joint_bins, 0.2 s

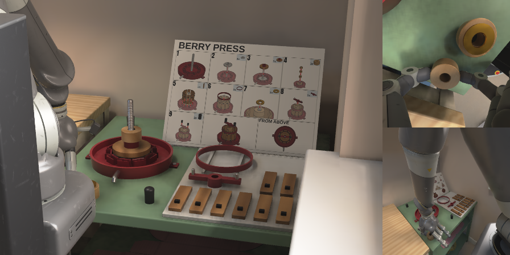R joints -54 30 -41 133 32 35 126, 423 110 14, -1 -1 -100, -90 -43 1, 46, tips 0 -38 164, 30 119 162, 0 31 160, -30 118 163. Torso joints 694. Base. Camera -818 -510 683, 91 22 -36, 24 -97 1

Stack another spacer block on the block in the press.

124 125 123 128 123 131 131 50 128 131 123 128 123 132 128 126 127 128 124 130 128 128 128 128
